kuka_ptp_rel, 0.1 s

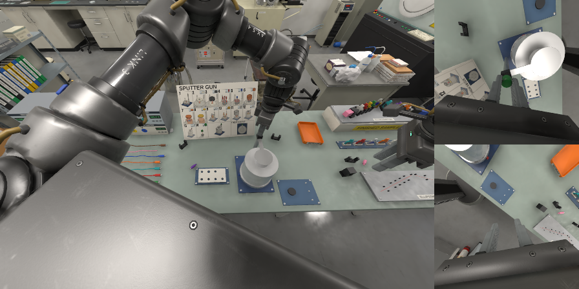R joints 126 41 -122 114 -73 22 81, 481 -311 1182, 0 0 -100, 98 -21 0, 34. L joints 111 -2 -121 86 -59 23 -95, 537 22 1091, 0 0 -100, -100 7 0, 20. Torso joints 863. Base. Camera 115 29 1547, 51 23 -82, 41 -91 0

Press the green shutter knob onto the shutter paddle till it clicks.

L: PTP_REL {A1 -0.16, A2 -0.07, A3 -0.08, A4 -0.14, A5 0.07, A6 -0.08, A7 -0.05}
L: GRIP(8.8)
